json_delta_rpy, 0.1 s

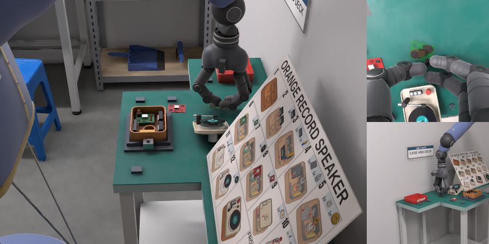R 659 107 820, 0 1 -100, 96 -27 0, 0, tips 0 -14 158, 15 12 161, -15 5 157. Camera 510 -900 1505, 4 81 -59, 100 -5 0

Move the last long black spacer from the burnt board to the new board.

{"arm": {"position": {"x": -8.6, "y": -3.1, "z": 8.3}}}
